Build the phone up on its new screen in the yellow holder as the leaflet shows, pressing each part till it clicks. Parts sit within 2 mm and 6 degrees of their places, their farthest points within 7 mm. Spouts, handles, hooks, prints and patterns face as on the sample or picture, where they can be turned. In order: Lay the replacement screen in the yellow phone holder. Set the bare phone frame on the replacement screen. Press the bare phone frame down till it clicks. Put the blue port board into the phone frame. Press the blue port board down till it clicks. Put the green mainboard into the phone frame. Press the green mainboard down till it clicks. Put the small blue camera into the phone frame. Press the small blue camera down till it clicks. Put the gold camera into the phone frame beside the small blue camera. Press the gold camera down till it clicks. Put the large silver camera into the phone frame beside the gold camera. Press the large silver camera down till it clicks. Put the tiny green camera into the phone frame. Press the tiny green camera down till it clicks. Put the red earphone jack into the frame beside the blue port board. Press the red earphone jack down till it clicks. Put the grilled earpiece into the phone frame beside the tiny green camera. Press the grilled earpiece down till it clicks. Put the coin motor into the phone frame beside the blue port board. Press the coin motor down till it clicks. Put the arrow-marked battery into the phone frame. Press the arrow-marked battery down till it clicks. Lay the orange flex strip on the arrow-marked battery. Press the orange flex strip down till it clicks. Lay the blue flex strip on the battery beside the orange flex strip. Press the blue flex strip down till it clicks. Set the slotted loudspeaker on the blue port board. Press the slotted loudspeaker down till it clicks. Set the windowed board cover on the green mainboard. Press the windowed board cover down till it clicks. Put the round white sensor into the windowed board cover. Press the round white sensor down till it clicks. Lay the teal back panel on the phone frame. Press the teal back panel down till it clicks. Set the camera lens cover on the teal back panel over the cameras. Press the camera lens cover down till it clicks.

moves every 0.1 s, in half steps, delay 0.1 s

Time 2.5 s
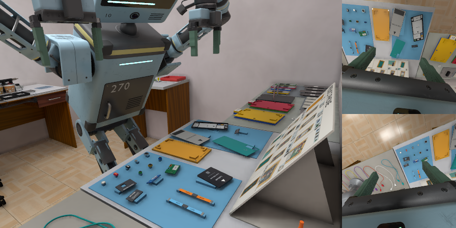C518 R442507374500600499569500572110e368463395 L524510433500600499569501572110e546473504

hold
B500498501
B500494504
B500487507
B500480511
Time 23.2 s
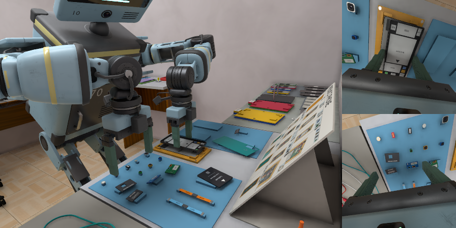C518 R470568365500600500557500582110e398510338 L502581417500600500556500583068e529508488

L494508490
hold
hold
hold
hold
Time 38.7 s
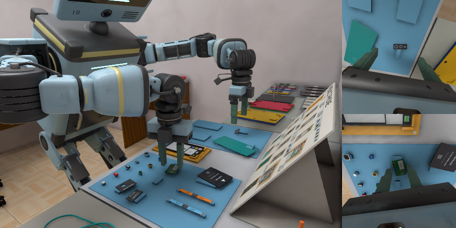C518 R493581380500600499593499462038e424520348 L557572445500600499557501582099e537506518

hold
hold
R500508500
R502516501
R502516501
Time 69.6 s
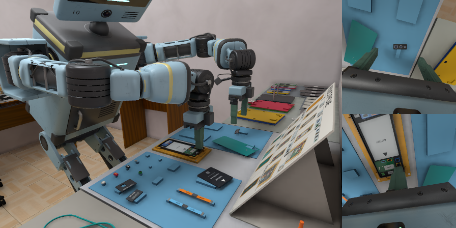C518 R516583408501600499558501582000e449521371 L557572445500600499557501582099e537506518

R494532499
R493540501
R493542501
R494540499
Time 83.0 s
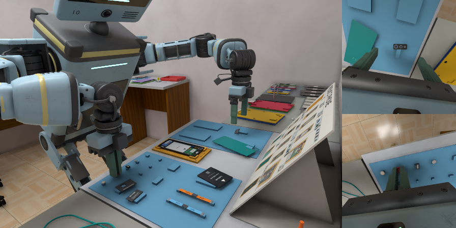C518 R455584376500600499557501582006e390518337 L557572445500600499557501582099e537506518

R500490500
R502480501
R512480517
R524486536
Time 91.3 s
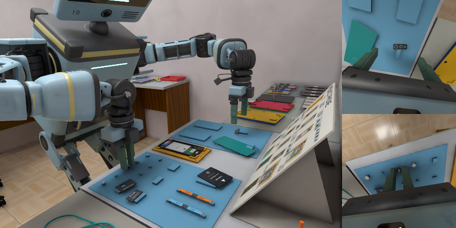C518 R461584385500600499562501579011e402519339 L557572445500600499557501582099e537506518

hold
hold
hold
R500500500500498500497
hold
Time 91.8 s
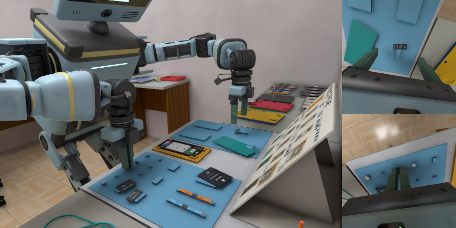C518 R461584385500600499562501578007e402519339 L557572445500600499557501582099e537506518

hold
R500490500
R502482501500504500500
R515482505500514500500
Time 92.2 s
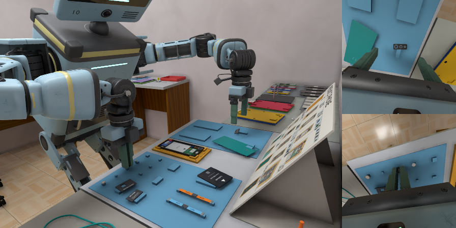C518 R461582385500600499562501578007e402518339 L557572445500600499557501582099e537506518

R531486510500524500500
R546488516500538500500
R557492519502548501500e557494519
R568494524502556501500
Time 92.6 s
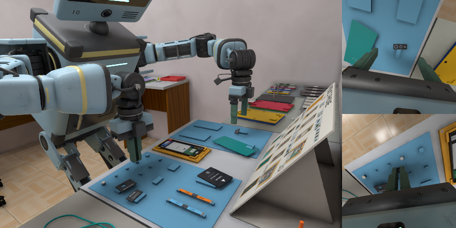C518 R469580388500600499578501563007e407518341 L557572445500600500557501582099e537506518

R574494525500560500500
R575496528500562500500
R575498528500562500500
R576500526498562499500
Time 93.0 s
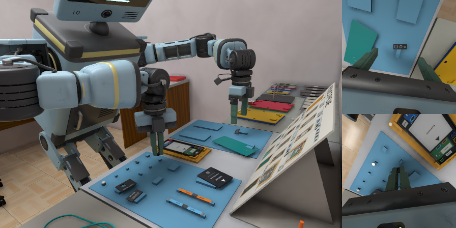C518 R487579394499600500599501517007e426519349 L557572445500600500557501582099e537506518

R578500527498564499500e561500543
R578502527499564497500e559498547
R576504526499562497500e558504550
R566506524500556500500e551508550
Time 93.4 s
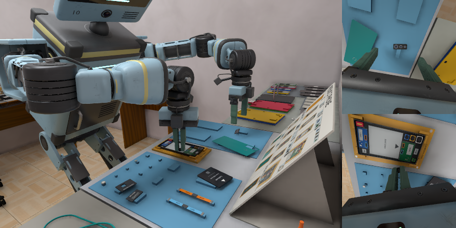C518 R502579399500600499597500475007e436519357 L558572445500600499557501582099e537506518

R557508519500548500500e542508545
R540508513499536497500e529506532
R522510509499524497500e517506520
R510508503500512500500e505502507
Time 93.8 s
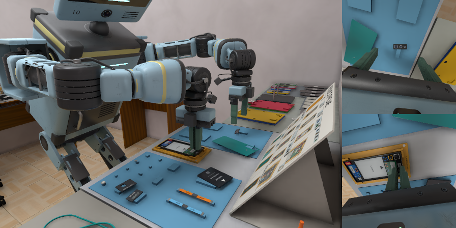C518 R513580403500600499584499445007e446520366 L558572445500600499557501582099e537506518

R503502499500504500500
hold
hold
hold
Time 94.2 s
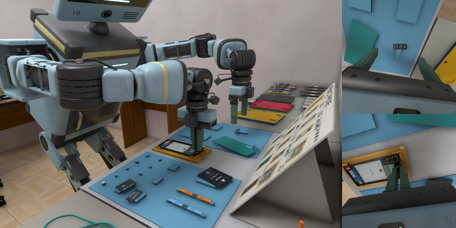C518 R513581403500600499582499442007e446520367 L557572445500600499557501582099e537506518

R499506502
R497510501
R497510501
R500506500
R500504500
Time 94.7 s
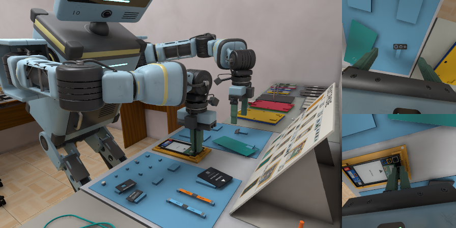C518 R513582403500600498582499442007e446521367 L557572445500600499557501582099e537506518

R500502500500500500505
hold
hold
hold
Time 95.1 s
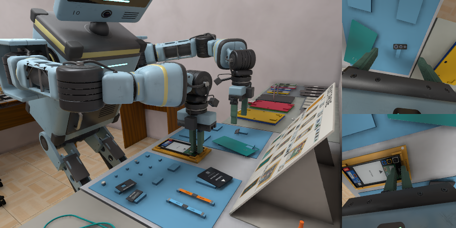C518 R513583403500600498582499442012e446522367 L557572445500600499557501582099e537506518

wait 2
R500496500
R500494500500500500488
R496494503
R494500504
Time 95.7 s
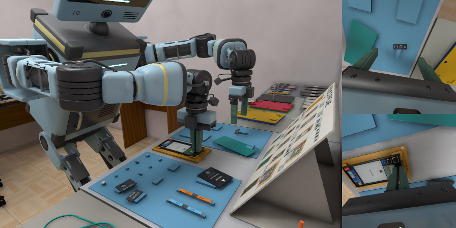C518 R513582403500600498582499442000e446521367 L557572445500600499557501582099e537506518

R496504503
R499508502
R500506500
R500504500
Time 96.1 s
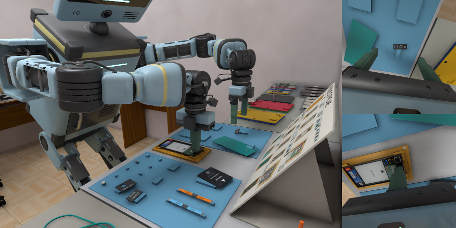C518 R512583404500600498582499442000e446522367 L557572445500600499557501582099e537506518

hold
hold
R498512499
R496524498
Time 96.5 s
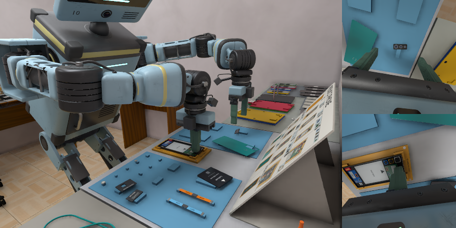C518 R512583404500600498582499442000e446522367 L557572445500600499557501582099e537506518

R494534499
R494540499
R494542499
R494538499
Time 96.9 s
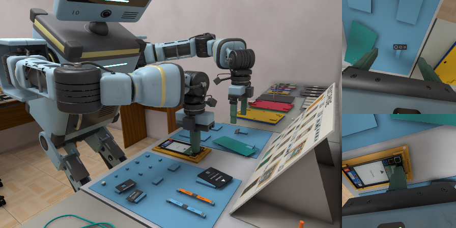C518 R512583404502600498582497442000e446522366 L557572445500600499557501582099e537506518

R496522500
R498506499
R500504500
R500504500
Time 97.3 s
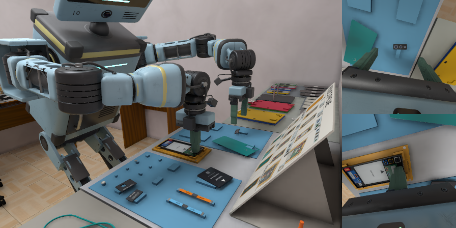C518 R512583403500600498582499442000e446522367 L558572445500600500557501582099e537506518

hold
hold
R500496500
R496488498500496500500
R482482496500486500500e485482481
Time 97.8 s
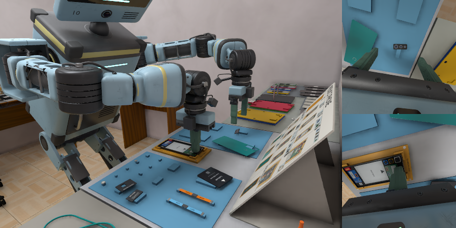C518 R512583403500600499582499443000e446522367 L557572445500600499557501582099e537506518

R462484490500474500517
R440488486500462500500
R422490482502452501500
R410494478502444501500
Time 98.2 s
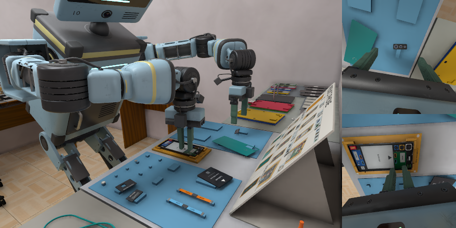C518 R500579401500600499594499467017e437519358 L558572445500600499557501582099e537506518

R402496477500440500500
R400500478500438500500e423488447
R400502476499438502500
R409506478499442502500
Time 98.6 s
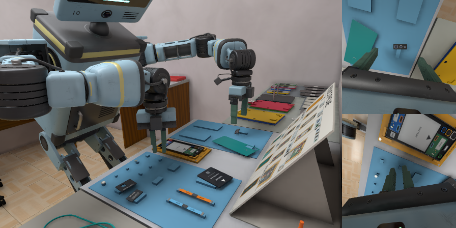C518 R481579397501600499600499507017e425518349 L557572445500600499557501582099e537506518

R422508482501450503500
R448510488501464503500
R470512494500476500500
R487510498500488500500
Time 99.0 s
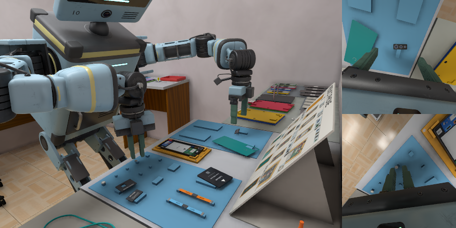C518 R467581393500600499592500539017e412518342 L557572445500600499557501582099e537506518

hold
R500500500
hold
R500498500500500500500
hold
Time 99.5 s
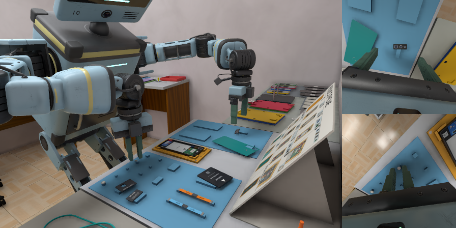C518 R466582393500600499591500542017e410519342 L557572445500600499557501582099e537506518

hold
hold
R500508500
R500514500
R500514500
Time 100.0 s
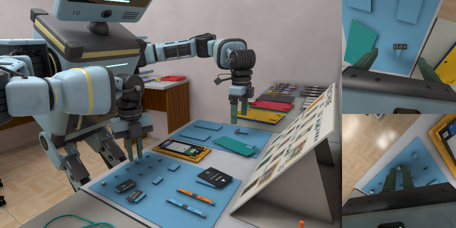C518 R466583393500600499591500542017e410520342 L557572445500600499557501582099e537506518

R500510500
R500506500
hold
hold
